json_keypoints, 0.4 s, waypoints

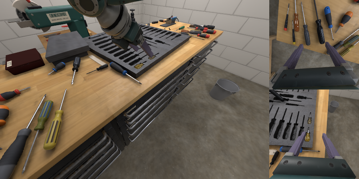R 383 -303 121, 6 -70 -71, -100 -9 0, 60. L 388 298 124, 8 -3 -100, 42 -91 6, 80. Camera 157 -53 283, 48 -44 -76, -68 -74 0
{"right": {"points": [375.9, -218.4, 205.5, 423.2, -299.5, 120.7, 343.3, -306.5, 120.7]}, "left": {"points": [378.2, 301.8, 243.4, 408.6, 253.2, 126.7, 366.5, 343.7, 120.9]}}

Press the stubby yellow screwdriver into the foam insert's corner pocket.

{"done": true}
